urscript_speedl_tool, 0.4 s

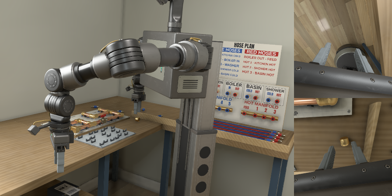R -28 487 1896, 0 100 0, 36 0 93, 42. L -265 450 966, 0 100 0, -40 0 92, 60. Base. Camera 542, 1 20 98, 100 -7 0

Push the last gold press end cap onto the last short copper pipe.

speedl(in_tool([-0.006, 0.003, 0.006, 0.00, 0.00, -0.01]), a=5) # right
rq_move(157) # right
speedl(in_tool([0.000, 0.000, 0.000, 0.00, 0.00, 0.00]), a=5) # left
rq_move(115) # left
set_base([0.000, 0.000, 0.000])
